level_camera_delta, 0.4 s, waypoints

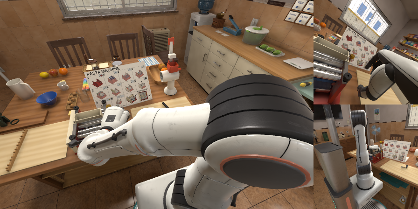R -209 564 415, 0 90 44, 3 -44 90, 46, tips 22 22 173, 21 117 178, 9 62 106, -14 57 94, -30 55 85. Base. Head -18 46. Camera 725, 0 72 70, 100 0 0

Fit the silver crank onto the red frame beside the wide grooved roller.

R575499564491527514480t502513481i502480478m500500500r500500500l500500500 B500500500 E501500
